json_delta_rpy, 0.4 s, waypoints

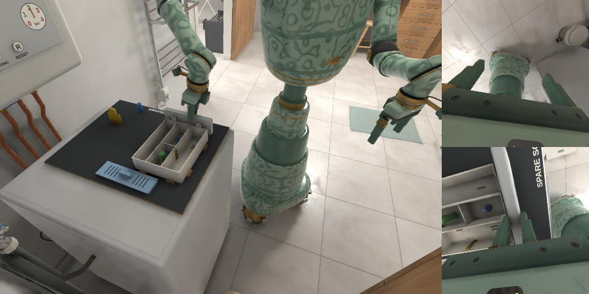R 33 -498 100, -16 -15 -98, -68 73 0, 19. L 411 17 110, 0 0 -100, 0 -100 0, 110. Base. Camera 671 -696 608, -63 31 -71, 44 90 0

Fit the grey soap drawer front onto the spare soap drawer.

{"right": {"position": {"x": -0.8, "y": 0.7, "z": -6.0}, "grip": 0.00}, "left": {"position": {"x": 0.1, "y": 0.2, "z": 0.0}}}
